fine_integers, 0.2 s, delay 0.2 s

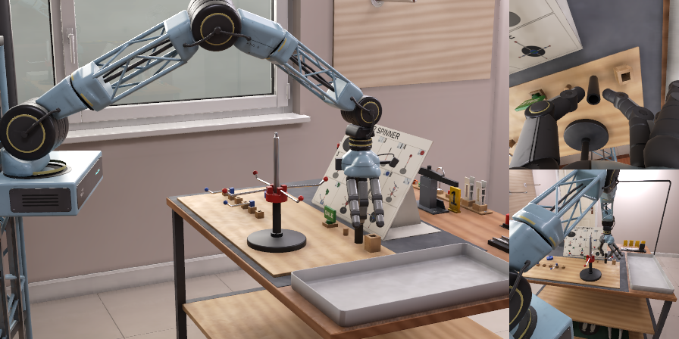R 863 141 91, 0 0 -100, 4 -100 0, 31, tips 0 -29 175, 30 124 157, 0 25 178, -30 125 157. Base. Camera 564 -1870 702, 1 97 -24, 100 -1 -1
86255,14065,9110,31382,605,16,3067,0,-2872,17545,3034,12432,15721,0,2524,17806,-3034,12465,15697,0,0,0

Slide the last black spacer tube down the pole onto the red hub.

86262,14073,9347,31385,602,27,1776,0,-2266,17542,3034,12423,15731,0,1741,17808,-3034,12424,15771,-4,0,1
